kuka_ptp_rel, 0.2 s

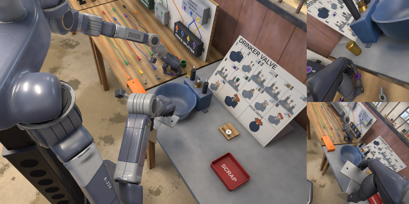R joints 57 52 -95 127 43 -74 21, 364 -65 233, 0 0 -100, 71 71 0, 83, tips 15 -2 125, 24 96 126, 6 96 126, -10 43 56, -22 42 51. L joints 59 51 -94 48 92 -33 -50, 553 358 -4, 0 0 -100, -91 42 0, 7, tips 18 -31 106, 18 -61 108, 6 -45 63, -10 -42 56, -22 -42 51. Torso joints 719. Base. Camera 225 -578 978, 15 61 -78, 97 -24 -1

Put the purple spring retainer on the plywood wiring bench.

R: GRIP(68.1)
L: PTP_REL {A1 0.02, A2 0.07, A3 0.02, A4 0.03, A5 0.00, A6 -0.08, A7 0.04}
L: GRIP(7.5)
L: SET_thumb({thumb_x 0.1, thumb_y 4.1, thumb_z 1.1})
L: SET_index({index_x -0.1, index_y -5.0, index_z 1.0})
